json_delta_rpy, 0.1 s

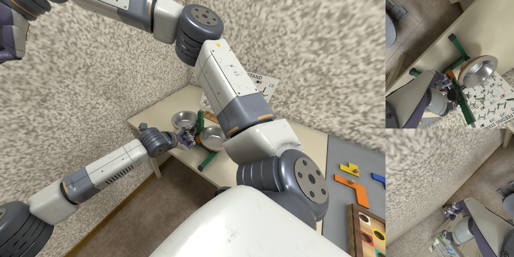R 639 44 1373, 0 100 0, 39 0 -92, 32, tips 15 23 124, 24 71 125, 6 70 125, -10 40 66, -21 39 59. L 397 -368 1009, 4 -100 0, -2 0 100, 28, tips 14 -25 125, 24 -68 126, 6 -68 125, -10 -40 66, -21 -39 60. Base. Head -47 44. Camera 106 -60 1425, 49 -53 -69, -74 -68 0

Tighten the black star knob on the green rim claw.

{"left": {"grip": 0.13, "thumb": {"thumb_x": 0.2, "thumb_y": 2.2, "thumb_z": 0.0}, "index": {"index_x": 0.2, "index_y": -3.0, "index_z": 0.1}, "middle": {"middle_x": 0.0, "middle_y": 1.2, "middle_z": 0.0}}}
